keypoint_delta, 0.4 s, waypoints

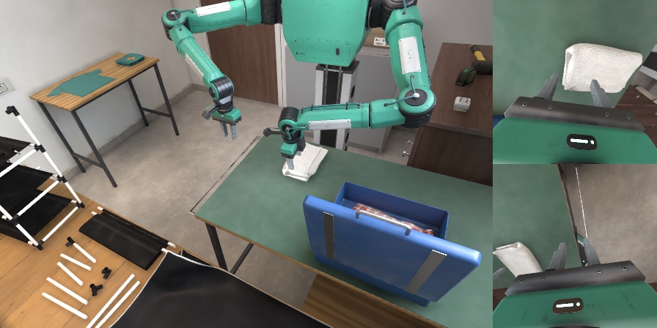R -148 698 1004, 0 100 0, -83 0 55, 35. L 103 767 893, 9 98 15, 49 -18 86, 65. Base. Camera 1610, -7 65 76, 99 11 0

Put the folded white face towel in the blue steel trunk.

R501500500500500500500500501 L506568497501500500500500500 B500500500
